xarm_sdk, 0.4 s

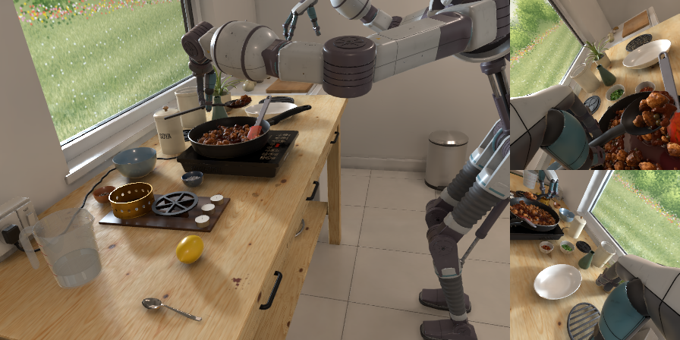R 682 -366 1214, 0 -1 -100, 82 58 -1, 119, tips 21 -14 152, 30 130 154, 6 130 155. L 858 335 1104, 9 0 -100, -54 84 -5, 13, tips 21 -39 153, 30 -71 155, 7 -72 155. Base. Camera 260 1503 1461, 33 -84 -43, -94 -32 -10
right.set_servo_cartesian([681.5, -365.9, 1214.0, -179.7, 0.1, 125.1])
right.set_gripper_position(850)
right.move_thumb(21.3, -13.7, 151.9)
right.move_index(29.9, 129.6, 153.6)
right.move_middle(5.8, 130.3, 154.5)
left.set_servo_cartesian([858.2, 334.7, 1103.8, -177.0, 4.2, -146.8])
left.set_gripper_position(92)
left.move_thumb(21.5, -38.6, 153.3)
left.move_index(29.9, -71.4, 154.9)
left.move_middle(6.6, -72.3, 154.7)
base.move(0.0, 0.0, 0.0)

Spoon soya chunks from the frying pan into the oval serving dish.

right.set_servo_cartesian([681.4, -365.9, 1214.1, -179.7, 0.1, 125.1])
right.move_thumb(21.2, -13.5, 151.9)
right.move_index(30.0, 129.5, 153.6)
right.move_middle(5.7, 130.2, 154.5)
left.set_servo_cartesian([861.1, 280.7, 1121.4, -177.3, 4.8, -144.6])
left.set_gripper_position(0)
left.move_thumb(24.8, -55.4, 148.1)
left.move_index(28.7, -58.4, 149.9)
left.move_middle(6.7, -69.7, 153.0)
base.move(0.0, -0.1, 0.0)
